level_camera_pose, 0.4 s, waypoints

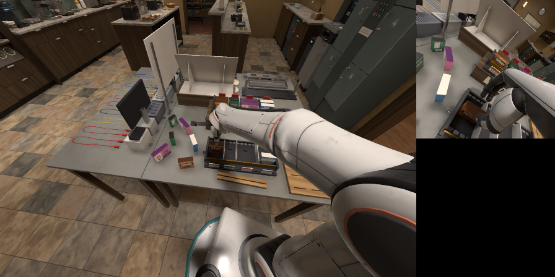R 50 581 485, 0 100 -2, 13 2 99, 44, tips 21 34 177, 34 99 178, 9 99 177, -14 57 94, -30 55 85. Base. Camera 712, 0 77 63, 100 0 0
R512645371500600498513502599044t500500500i500500500m500500500r500500500l500500500 B500500500

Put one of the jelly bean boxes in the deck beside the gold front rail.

R513645371500600498513502599044r500501499 B494520500
